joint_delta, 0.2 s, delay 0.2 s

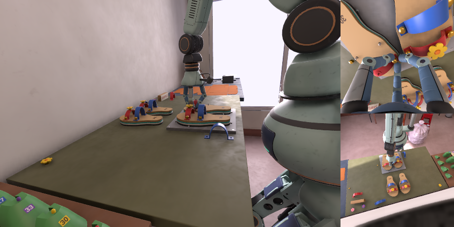R joints 23 20 130 8 22 -60, 316 -146 58, 0 -1 -100, 87 49 0, 13, tips 0 -16 146, 11 6 145, -13 9 146. Torso joints 261. Base. Camera 161 571 254, 33 -90 -29, -94 -32 -8

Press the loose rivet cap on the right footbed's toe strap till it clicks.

R503491487504525494509t500496500i505503501m497501500 B500500500
